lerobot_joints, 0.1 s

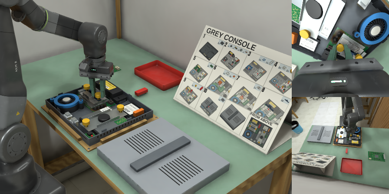R joints -13 18 101 0 61 164, 440 21 54, 0 0 -100, -49 87 0, 23. Torso joints 300. Base. Camera -286 -892 734, 63 58 -52, 68 -73 0
{"j1.pos": -13.2, "j2.pos": 18.0, "j3.pos": 101.4, "j4.pos": -0.3, "j5.pos": 60.7, "j6.pos": 164.2, "grip.pos": 21, "t1.pos": 299.9, "forward.pos": 0.0, "left.pos": 0.0, "turn_left.pos": 0.0}

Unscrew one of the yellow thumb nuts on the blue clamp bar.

{"j1.pos": -13.1, "j2.pos": 17.8, "j3.pos": 101.5, "j4.pos": -0.1, "j5.pos": 60.3, "j6.pos": 158.4, "grip.pos": 0, "t1.pos": 299.9, "forward.pos": -0.1, "left.pos": -0.1, "turn_left.pos": 0.0}
